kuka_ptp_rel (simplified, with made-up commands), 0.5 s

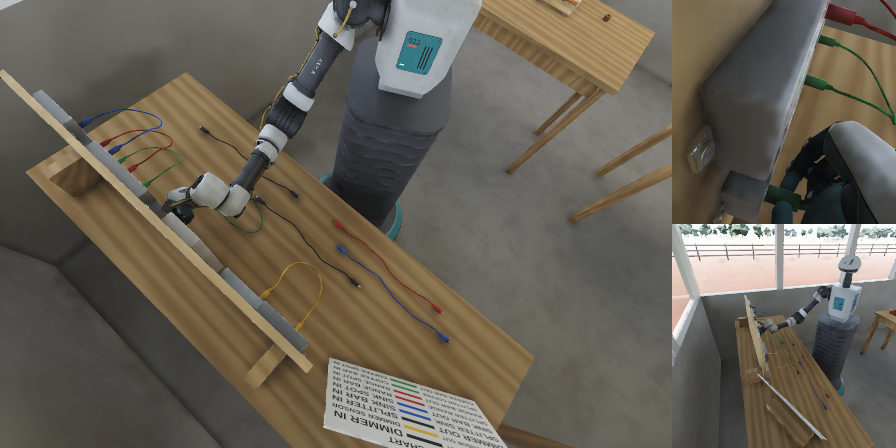R joints 32 23 55 -19 -81 121, 513 -567 80, 39 -15 -91, -52 -85 -9, 1, tips 17 35 106, 18 57 108, 7 45 63, -10 44 55, -22 42 51. Torso joints 427. Base. Camera 812 -128 1009, -39 2 -92, -20 97 11

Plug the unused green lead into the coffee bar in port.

PTP_REL {A1 0.32, A2 -0.08, A3 -0.70, A4 -0.13, A5 0.37, A6 0.04}
GRIP(15.0)
SET_thumb({thumb_x -1.8, thumb_y -26.5, thumb_z 11.5})
SET_index({index_x -4.8, index_y 27.5, index_z 10.0})
SET_middle({middle_x 0.0, middle_y -1.1, middle_z 3.7})
SET_ring({ring_x 0.2, ring_y -0.7, ring_z 2.0})
SET_little({little_x -0.1, little_y -0.1, little_z 2.0})
